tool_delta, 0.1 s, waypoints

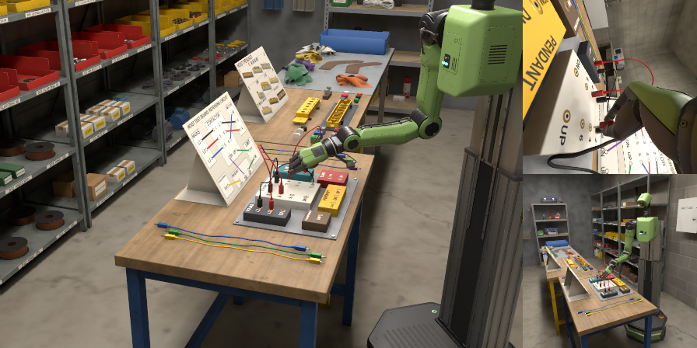R 110 797 1856, -68 68 29, -60 -27 -76, 2, tips 11 32 125, 17 54 126, 7 45 63, -10 43 55. Base. Camera 1676, 0 40 92, 100 -1 0

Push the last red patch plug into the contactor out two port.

R500500500501500499498t505516496i501485494m500500500r500500501 B500500500
